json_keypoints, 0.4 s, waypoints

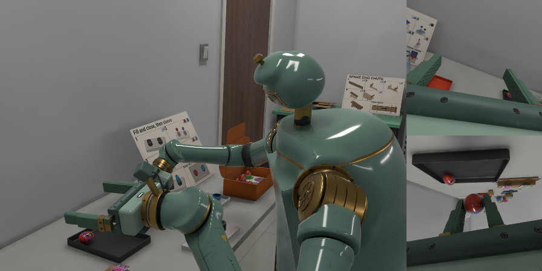R 556 -269 110, 45 71 -55, -89 42 -18, 32. L 554 247 322, 94 -35 -7, -34 -93 13, 110. Base. Camera 336 1022 650, 2 -97 -24, -100 -3 2
{"right": {"points": [502.9, -354.0, 175.4, 579.6, -279.9, 114.6, 533.1, -257.9, 105.2]}, "left": {"points": [441.3, 288.4, 330.7, 531.7, 186.1, 330.9, 575.4, 307.3, 313.5]}, "base": [0.0, 0.0, 0.000]}

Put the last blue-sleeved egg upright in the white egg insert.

{"right": {"points": [389.9, -433.6, 189.4, 470.5, -367.7, 124.7, 428.2, -357.3, 101.4]}, "left": {"points": [441.1, 288.3, 330.8, 531.6, 186.2, 331.1, 575.1, 307.4, 313.6]}, "base": [0.0, 0.1, 0.000]}
